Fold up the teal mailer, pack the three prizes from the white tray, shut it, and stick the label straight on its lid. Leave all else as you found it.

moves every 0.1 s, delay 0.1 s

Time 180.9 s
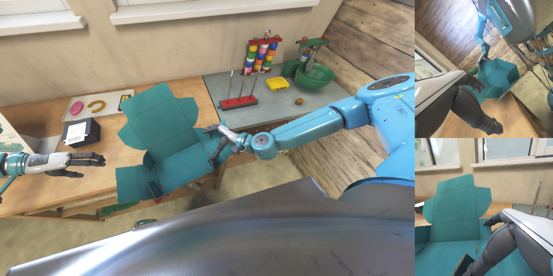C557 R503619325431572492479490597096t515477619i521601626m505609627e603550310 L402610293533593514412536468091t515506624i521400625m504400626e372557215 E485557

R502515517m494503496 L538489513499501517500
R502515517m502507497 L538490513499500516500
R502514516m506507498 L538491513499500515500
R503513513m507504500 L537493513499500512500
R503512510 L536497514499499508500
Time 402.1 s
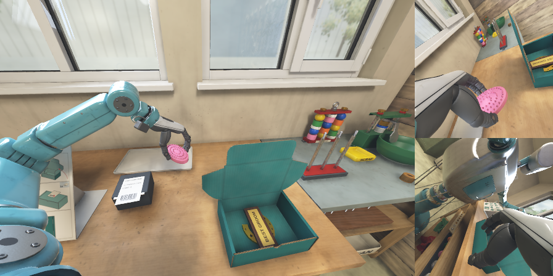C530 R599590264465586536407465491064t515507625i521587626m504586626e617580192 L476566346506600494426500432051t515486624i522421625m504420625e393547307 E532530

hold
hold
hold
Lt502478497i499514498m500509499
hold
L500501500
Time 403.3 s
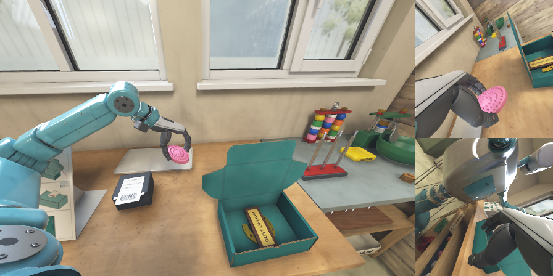C530 R599590264465586536407465491064t515507625i521587626m504586626e617580191 L477565343506600492423500436051t516487625i521421625m504420625e394548308 E532530

L531481449497522499500
L531481448497523499500
L533483449497522499500
L538493455497516499500
L543505465498508499500
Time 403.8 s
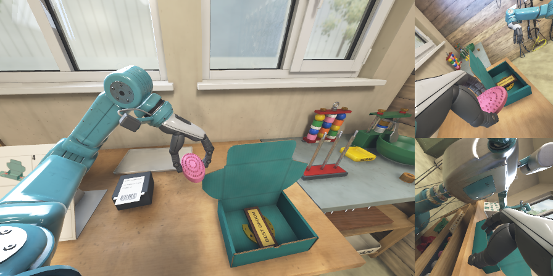C530 R599590264465586536407465491064t515507625i521587626m504586626e617580192 L494555316504599486405499470051t516487625i521421625m504420625e414555322 E532530

L547520480499498499500
L548532493501489499500
L548539500502484499500
L548541502502483499500
L548541502502483499500
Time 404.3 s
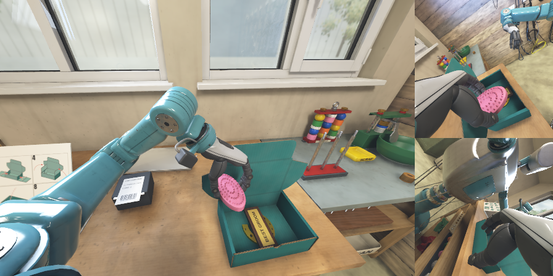C530 R599590264465587536407465491064t515507625i521587626m504586626e617580192 L518567307505599486406499465051t516487625i521421625m504420625e437560329 E532530

L548541503502483499500
L545543506502485499500
L539547508501488500500
L525554509501493500500
L511557508
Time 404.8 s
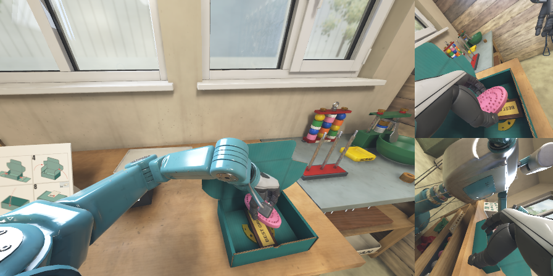C530 R599590264465587536407465491064t515507625i521587626m504586626e617580192 L541589309508599490419501442051t516487625i521421625m504420625e456572326 E532530

L502546506
L499529503500499499500
L499516502
L500510501
L500506501
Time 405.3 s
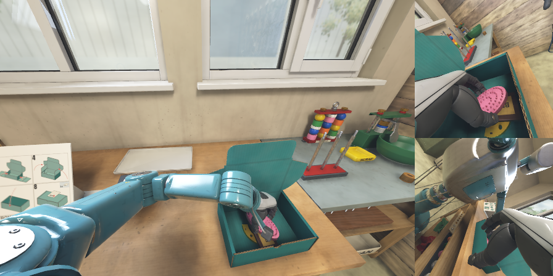C530 R599590264465586536407465491064t515507625i521587626m504586626e617580192 L544608311509599491420501439051t516487625i521421625m504420625e453581321 E532530

L500502500
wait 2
Lt500489498i499507499m500504499
Lt499500500i500501500m500501500
Lt500501500i500499500m500499500
Lt500501500i500498500m500498500
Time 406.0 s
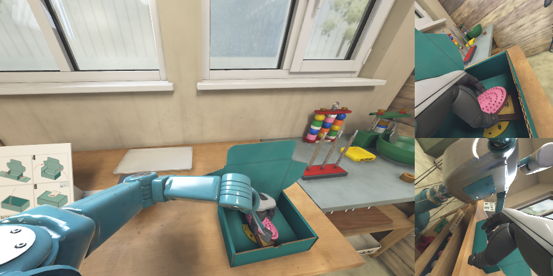C530 R599590264464586536407465491064t515507625i521587626m504586626e617580192 L545609311509599491421502439053t515489624i521420625m504420625e453582321 E532530

Lt500501500i500497500m500497500
Lt500502500i500497500m500496500
Lt500508500i500492500m500490501
Li500492500m500488501
Lt500505500m500489501
Lm500498500
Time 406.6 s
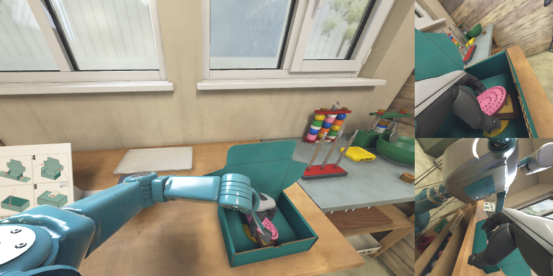C530 R599590264464586536407465491064t515507625i521587626m504586626e617580192 L544610311509599491421502439071t515496625i521411625m504409626e453582320 E532530

hold
Lm500503500
L500497500
L500491500
L500476498501501500500e506487507
L500456494e514477511
L499448481505506501500
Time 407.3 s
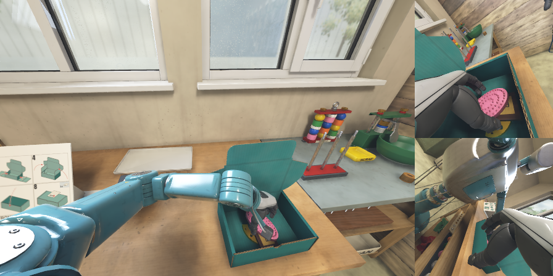C530 R599590264465586536407465491064t515507625i521587626m504586626e617580191 L544605311509599491420502440072t515497624i521410625m504410626e454580322 E532530

L497455461510514502500
L496471461511515502500
L497487478
L499497494502502501500
hold
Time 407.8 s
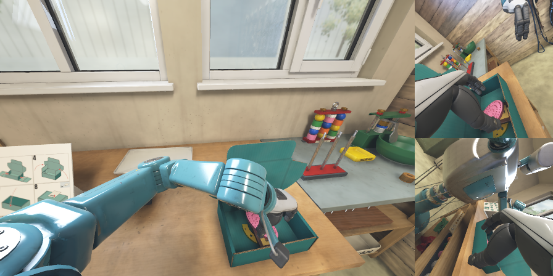C530 R599590264464586536407465491064t515507625i521587626m504586626e617580192 L543587298507600503412507454072t515497624i521410625m504410626e464571325 E532530

hold
hold
R500496500e498498501 L500496500e499499498
R500490500e496494503 L500490500e499496494
R500483499e494488504 L500483500e498491492
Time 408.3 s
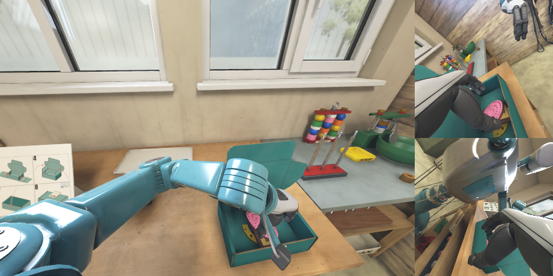C530 R599590265464586536407465491064t515507625i521587626m504586626e617581192 L543586298506600503411507454072t515497624i521410625m504410626e465571325 E532530

R499477499e494484504 L500478499e498486491
R499473500e495480505 L500473500e500482491
R500472500e495479505 L500472500e500481492
R500476500e495479503 L500476500e498481493
R500479500e495479502 L500479500e497481493
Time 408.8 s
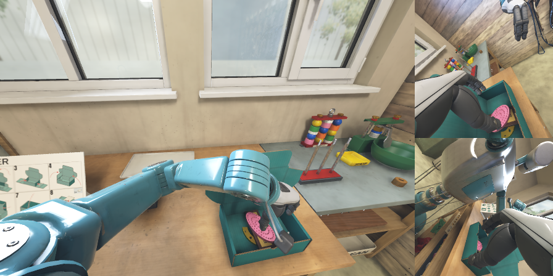C530 R601588268464586536407465491064t515507625i521587626m504586626e616583198 L546585301506600503411507454072t515497624i521410625m504410626e467575324 E532530

R500478500e496479502 L500478500e497481494
R500479500e496479502 L500479500e497482494
R500479500e496479502 L500478500e498481494
R500479501e496479502 L500479500e497481494
R500479501e496479502 L500479500e497482494
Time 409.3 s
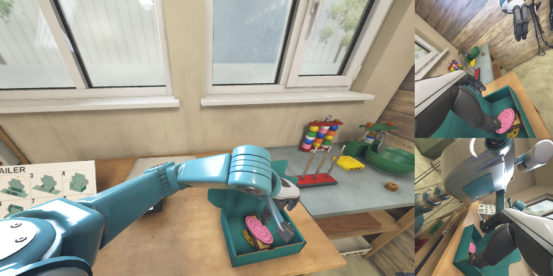C530 R603588271464586536407465491064t515507625i521587626m504586626e616583203 L548585305506600503411507454072t515497624i521410625m504410626e468576324 E532530

R500479500e496479502 L500479500e498482494
R500479500e496480502 L500479500e498483494
R501481500e496481503 L500481501e498484493
R501485501e495482502 L501486501e497487492
R500491500e495488501 L501492500e497493493
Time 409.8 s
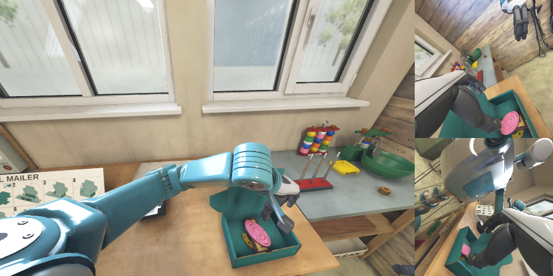C530 R605589274464586536407465491064t515507625i521587626m504586626e616584207 L549586308506600503411507454072t515497624i521410625m504410626e469578324 E532530

R500498500 Le499500495
R500501500 L500500500
hold
hold
hold
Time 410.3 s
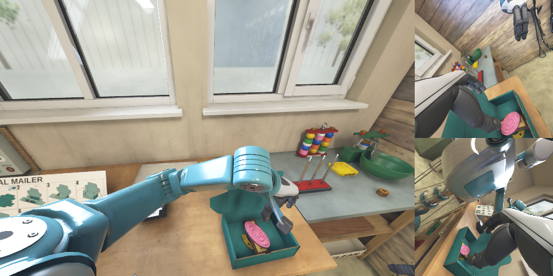C530 R605591275464586536407465491064t515507625i521587626m504586626e615584207 L550588308506600503411507454072t515497624i521410625m504410626e469580322 E532530

B500498502
B501493510
B501484522
B502476534
B503468545
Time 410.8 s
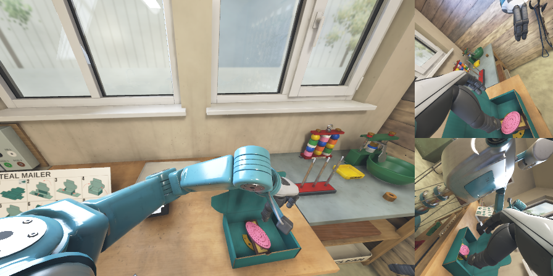C530 R605591275465587535407465491064t515507625i521587626m504586626e614584206 L550588308506600503411507454072t515497624i521410625m504410626e470580323 E532530

B504461554
B505455562
B506451568
B507449573
B507447575
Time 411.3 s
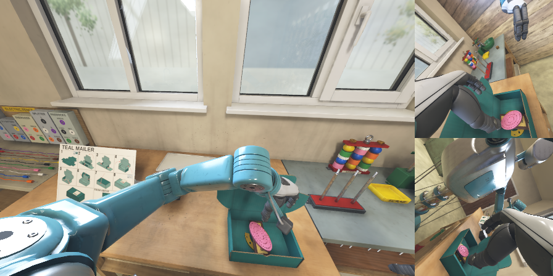C530 R605591275464586536407465491064t515507625i521587626m504586626e612584206 L550587308506600503411507454072t515497624i521410625m504410626e469580324 E532530

B507447575
B507448574
B506450571
B506454565
B505460557
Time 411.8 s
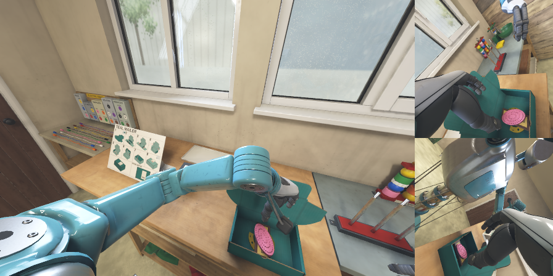C530 R605591275464586535407465491064t515507625i521587626m504586626e612584206 L550588308506600503411507454072t515497624i521410625m504410626e469580324 E532530

B504466549
B503473539
B502480527
B500489515
hold
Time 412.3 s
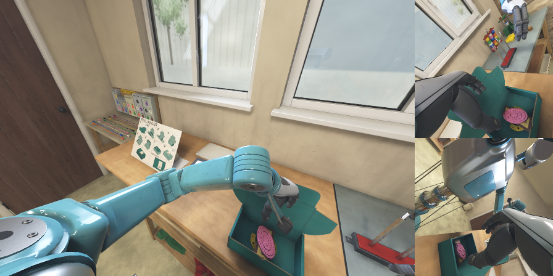C530 R605591275464586535407465491064t515507625i521587626m504586626e614584207 L550588308506600503411507454072t515497624i521410625m504410626e469580322 E532530

hold
hold
hold
hold
hold
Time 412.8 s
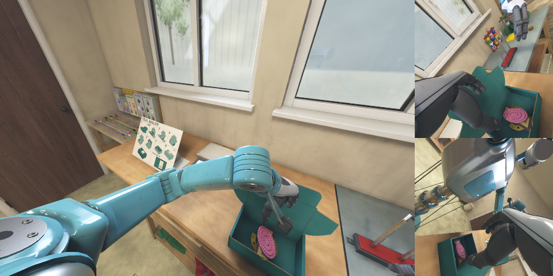C530 R605591275464586536407465491064t515507625i521587626m504586626e615584208 L550588308506600503411507454072t515497624i521410625m504410626e469580322 E532530

hold
E494503
E473513
E443529
E416543
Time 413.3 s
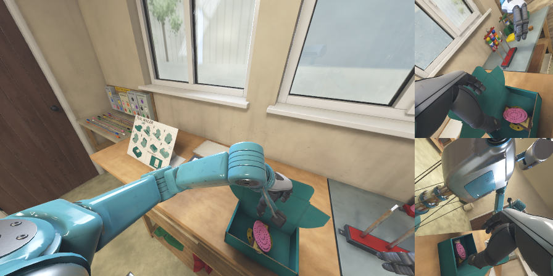C532 R602590281462586533407465485064t515507625i521587626m504586626e616583215 L545587311506600504414507449072t515497624i521410625m504410626e463579320 E529532

E404550
E414545
E443530
hold
hold
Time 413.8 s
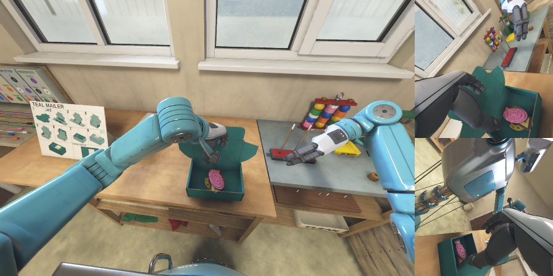C544 R571585321452586515422465449064t515507625i521587626m504586626e611578266 L506582324504600506443507418072t515497624i521410625m504410626e428574299 E504544

hold
hold
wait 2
R493502509e498496507 L489502508504513498500t500498500i500502500m500502500
R485503518e496491514 L477505515508527496500t500497500m500501499
R481503523500499500500e494488518 L469507519510534495500t500486500i500509500m500505499
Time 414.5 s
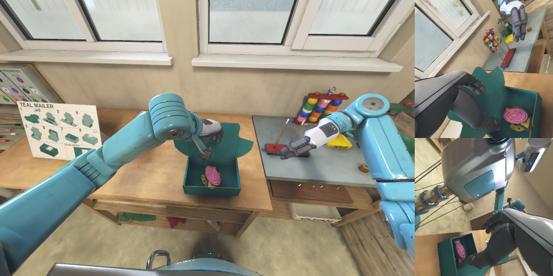C545 R568585324452586514423465447064t515507625i521587626m504586626e609578269 L503582326505600507439509421071t515497624i521410625m504410626e423574297 E503545

R481503523e492488518 L469506519510534494500t500499500i500501500m500501500
R483504522e491488518 L472506519510534494500t500489500i500508500m500505500
R483504522501500500500e490488517 L472506520510533494500t500504500i500498500m500500501
R483504522e487490518 L471506521510533494500
R482504522 L470506521511534494500m500499500
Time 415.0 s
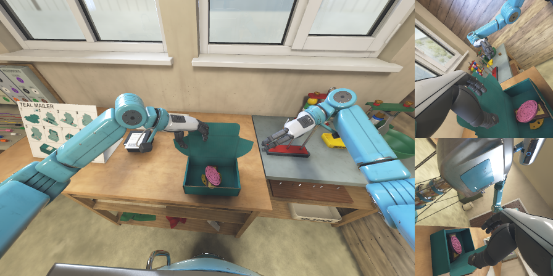C545 R558587335451586513424465446064t515507625i521587626m504586626e605571279 L488585336522596517407526472056t515487625i521417626m504415625e400573286 E503545

R482504522 L472506520511534494500
R483505522501499500500 L473506520511534495500
R483508519 L473506520511534495500
R483513516 L475508521510533495500
R483518512 L489519520508527496500
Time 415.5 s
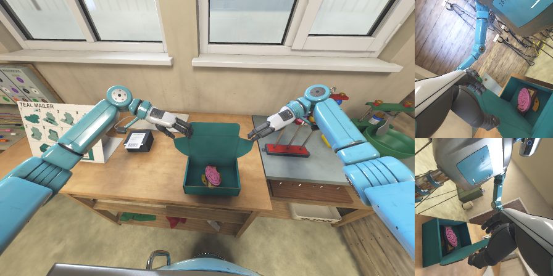C545 R549590346451586513424465445064t515507625i521587626m504586626e595567288 L474588347542590515413535534063t515492625i521414625m504414625e404570290 E503545

R484521509 L504531517506519498500
R489527505 L509537509504510500500
R494531501 L507535503
R496528500 L503530500
R497521500 L503522500
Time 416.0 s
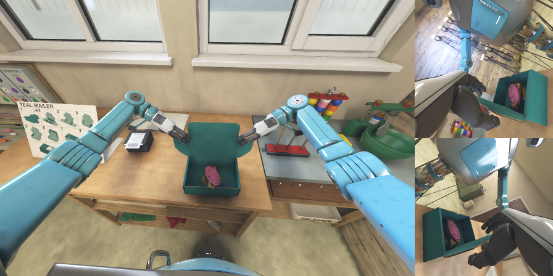C545 R542603350451586513424465445064t515507625i521587626m504586626e587569291 L473602353550586509429535561063t515492625i521414625m504414625e419568299 E503545

R498511500 L501512500
R500504500 L501504500
L500500500500500500500
hold
hold
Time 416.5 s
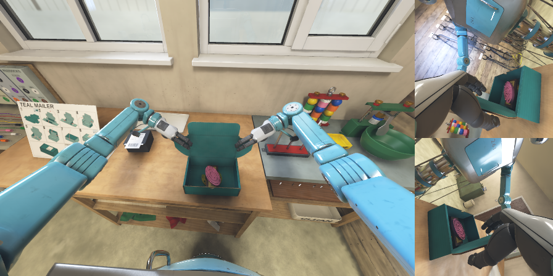C545 R541608350451586514424466445064t515507625i521587626m504586626e585570291 L474608353550586509429534561063t515492625i521414625m504414625e422570299 E503545

hold
hold
R500499500
hold
R500499500
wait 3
R502501499501508500500t500505500i500496500m500494500 L498500499501492500500t500495500i500505500m500506500
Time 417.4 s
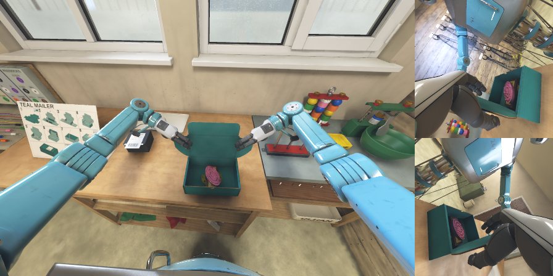C545 R541608350451586514424466445064t515507625i521587626m504586626e585570291 L474608353550586509429534561063t515492625i521414625m504414625e422569299 E503545

R503500497502517500500t500510500i500490500m500489500 L497500497502483499500t500490500i500511500m500511500
R502499494502520500500t500511500i500489500m500488500 L497499495502480499500t500489500i500512500m500512500
R499498494502519501500t500510500i500489500m500493500e525521470 L500498495502481499500t500489500i500511500m500510500
R497499495501519501500t500504500i500494500m500494500 L502499495501481500500t500504500i500505500m500505500
R496499494501519500500t501503500i500495500 L504500493501481500500t500496499i500503499m500502499
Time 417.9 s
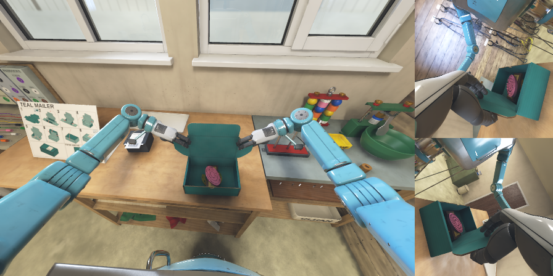C545 R542608349457586528412467465044t515517625i521576626m504576626e596580280 L473608352546586524416533542042t515483625i521426626m504425626e410578289 E503545

R494499493501518500500t501505499i500496499m500497499 L505498492501481500500t502482496i500510497m500505498e479507477
R493498493500518500500t502520496i499488497m500493498 L505498492500482500500t503466491i500518495m500509497e481504480
R493498494500518500500t503531491i499482494m500490496 L507498493500483500500t504466490i499518495m500510497
R492498495499517500500t503526493i500486496m500492497 L507499494499483500500t503476492i499514496m500511497
R493498496499517500500t502514496i500492498m500491498 L507498495499483500500t502492498i500504500m500509499
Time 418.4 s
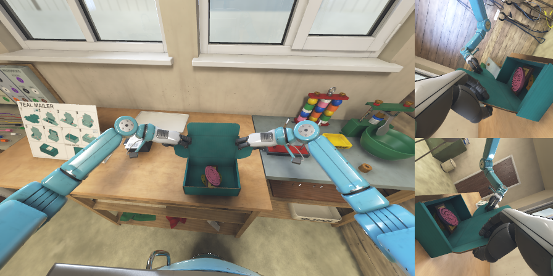C545 R540607347469586541405468496022t514529623i520562623m505570625e603586267 L475607349534586538406532512010t515463620i521444621m505432624e400582277 E503545

R493498496499517500500t501499501i500501502m500493500 L507498496499483500500t500502502i500499502m500507500
R492499496498517501500t500495502i500504503m500495500 L507499496498482499500t500505502i501496502m500505500
R492499496497518502500t500496502m500495500 L507499496497482499500i500497502m500506499
R493499497497518502500t501499501i500503502 L507499496496482498500t501501501i500497502m500504500
R493499497497519502500t502501500i500502501m499498500 L507499496496481497500t502500501i500498502m499502501
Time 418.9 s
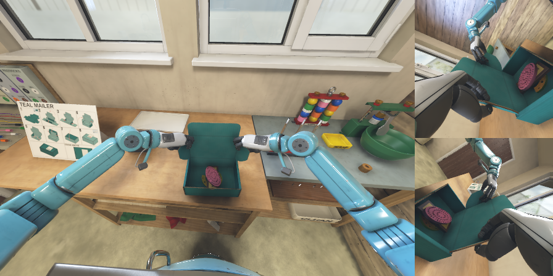C545 R537607345482587546409468526016t514530623i521558623m505564625e604589260 L478607347521587544407532482012t514468623i521443623m505437625e397583272 E503545

R493500497497519503500t503501500i500502501m499500500 L507500497496481497500t502500500i500498501m499500500
R493500498497519504500t503501500i500502500 L506500497496481497500t503500500i500498501
R493500498496519504500t503500500 L506500498496481497500t503500500i500498500
R493500498496519504500t502500500i500502500 L506500498496481496500t503500500
R493500499496518504500t502500500 L507500498496481496500m500499501
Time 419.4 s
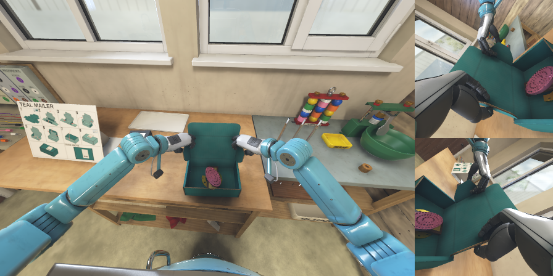C545 R534606344493589545425465556019t513528624i521561624m504562625e596597256 L481606346511589544420534451016t512471624i521440625m504439624e404592268 E503545

R493500499497518505500 L507500498496481496500t503500500i500499500
R493500499497519505500 L507501499497482495500
R494501499497518505500 L506501499497483495500
R496501500498511503500t502500501 L504501499498489497500
hold
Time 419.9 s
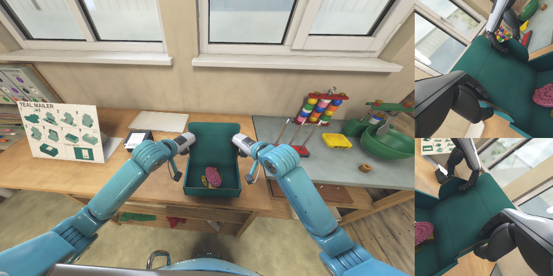C545 R531606343499591542450463578021t513527624i521562625m504562625e582604253 L484606345505591542443538427018t513472624i521439625m504439625e418601264 E503545

L501501500499499500500m500499500
Rt503500500
hold
R504502499501492498500i501502501m500503501 L496502499501508503500t502501500i500498500m500498500
R511503497503477493500t502496500i501508501m500508501 L489503498504524507500t502505501i500492501m500492501
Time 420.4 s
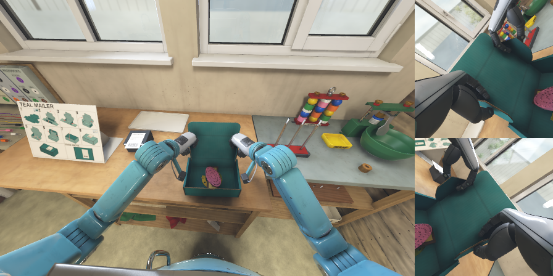C545 R531606343500591542453463580021t513526625i521562625m504563625e580605253 L484606345504591542447537424018t513472624i521439625m504438625e420602263 E503545

R516503497505466491500t502491500i500513501m500512501 L484503498506535509500t502510501i500486501m500487501
R516501499505462492500t501491500i500513500m500512500e558464511 L483501501506537507500t502510500i500486500m500486500
R516499502505463494500t501492500m500510500e546463514 L484499503506537505500t502509500m500490499e457456517
R515494504505464497500e531466518 L485494506505535503500e476468516
R514489506505466498500t500498500m500502500e516473521 L487489507505534502500t500502500e493479517
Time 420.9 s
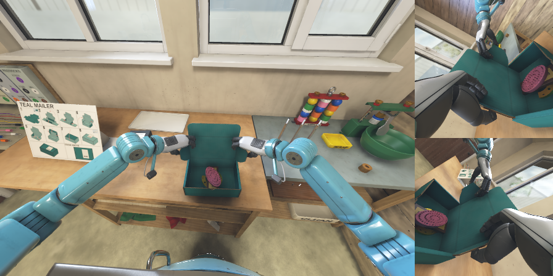C545 R537607342487588545414467540044t515517625i521576626m504576625e604591257 L478607345517588544411533468044t515483624i521424625m504423625e397586269 E503545

R511475504504473500500e507479521 L491476505504528500500e499483518
R507461500502482500500t500501500m500499500e505481519 L494461501503518499500
R503466498501491500500e504486513 L496466498501509500500t500499500m500501500
R501483498 L498484497
L500497499
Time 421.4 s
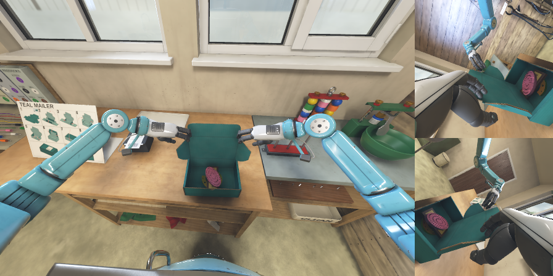C545 R541593343470586542406467500047t515516625i521577625m504578626e610580266 L474594346533586540406533508047t515485624i521423625m504422625e394576277 E503545

hold
hold
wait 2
R499501500
hold
hold
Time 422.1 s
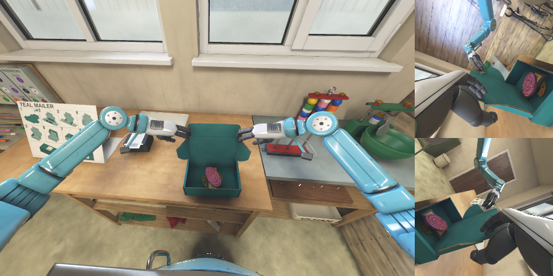C545 R541593343470586542406467500047t515516625i521577625m504578626e610580266 L474593346533586539406533508046t515484624i521423625m504423625e394576277 E503545

hold
R490481505499501497500t500504500i500496500m500496500 L508499481509497508500t500496500i500503500m500503500
R479462510498503493500t500510500i500490500m500490500 L517498462518493516500t500491500i500509500m500509500
R473452512497505491500t500512500i500488500m500488500 L522497452523492519500t500488500i500511500m500511500e495505489
R471455513496505491500t500512500i500488500m500487500 L523498457524492519500t500489500i500511500m500511500e513518497
R465465517496505492500t500510500i500494500m500494500 L527502474524491519500t500490500i500511500m500511500e533529507
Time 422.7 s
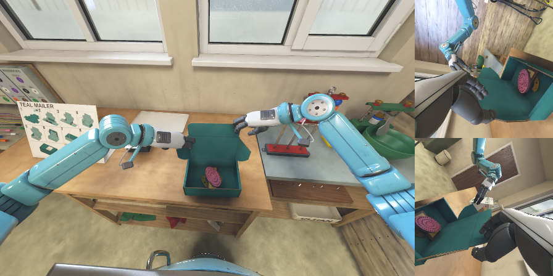C545 R534581346479589540403475504031t515524625i521569626m504570626e606573277 L479593334514580558401513506032t515477624i521430625m504430625e391576274 E503545

R458478519497505491500t500504500i500494500m500494500 L531507492524491518500t500498499i500502500m500501500
R452489521497505491500t500504500 L535514505524491519500t501486495i500509497m500504498
R452498520497505492500t500503499i500496499m500497499 L537517512524491519500t500498500i500502500m500502500
R462516514498503494500t501510497i499493498m500496498 L538519515523491520500t499500501
R475530506499502496500t500501500i500499500m500499500 L536519517522492519500t499503502
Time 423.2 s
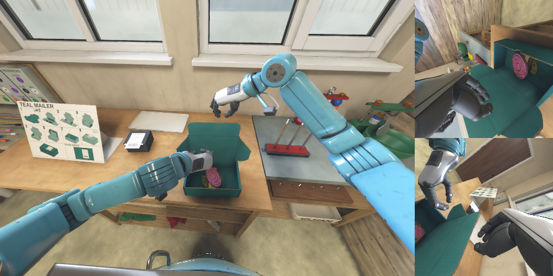C545 R513570356497594535401491514012t515533625i521560625m504560626e585560296 L494596331480548585403480488007t516463622i521442624m504439624e415591278 E503545

R489530500500501498500 L524512525515495512500t500493498i500505498m500502499
R497521496 L510504533506499505500t502480493i500513495m500507497
R499510494 L501500531t500499500i500501500m500501500
R499504494i500501500 L499501521t501497499i500502500m500501500
L499500510500500500500t499509503i500494502m500496502
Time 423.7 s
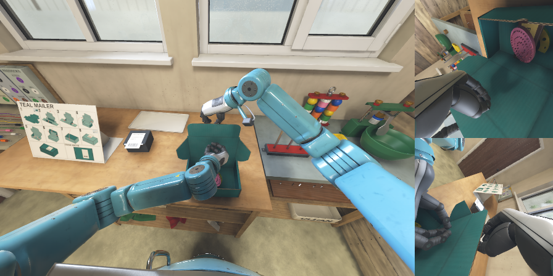C545 R506582356501594534401495516010t515534624i521559625m504559625e580564296 L504600343466524591409467475000t516457621i521446623m504444623e431593282 E503545

hold
L500500501m500498501
Lt500503501
hold
Lm500498501
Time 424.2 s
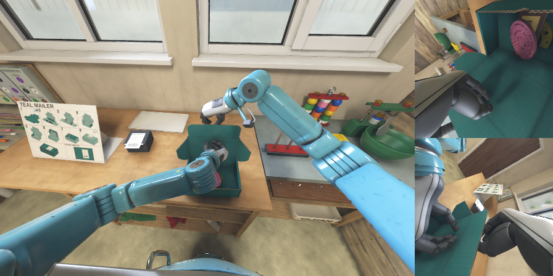C545 R506582355501594534401495516010t515534625i521559625m504559626e580564296 L504600346466524591409467475009t515465624i521440625m504442625e431592283 E503545

R500500492 L500501498502500500500
R499499479 L499502494504500500500
R499501468 L499504490506500500500
R499504463 L499504488508500500500
R499509463 L499505489508500500500m500497502
